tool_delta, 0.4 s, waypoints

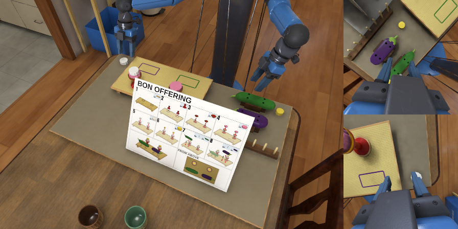R -245 759 949, -11 96 -25, -90 1 43, 57. L 312 704 673, -36 93 -5, -10 2 100, 46. Base. Camera 1595, -3 80 60, 100 3 0

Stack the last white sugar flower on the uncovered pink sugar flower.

R462556539499489501500 L412473525494487518500 B500500500
